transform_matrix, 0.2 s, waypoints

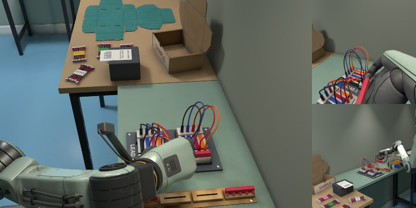R 572 -75 115, -12 67 -73, 97 24 6, 41, tips 20 15 145, 20 97 144, 8 54 75, -13 52 68. Base. Camera 516 -525 633, 8 77 -64, 100 -9 1
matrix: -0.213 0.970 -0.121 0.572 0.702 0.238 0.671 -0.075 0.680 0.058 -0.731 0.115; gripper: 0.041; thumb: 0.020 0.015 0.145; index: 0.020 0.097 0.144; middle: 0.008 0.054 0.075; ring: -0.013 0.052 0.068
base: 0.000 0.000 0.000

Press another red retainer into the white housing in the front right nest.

matrix: -0.087 0.993 -0.083 0.562 0.691 0.120 0.713 -0.080 0.718 0.005 -0.696 0.088; gripper: 0.027; thumb: 0.022 0.045 0.139; index: 0.023 0.069 0.137; middle: 0.008 0.053 0.076; ring: -0.013 0.052 0.067
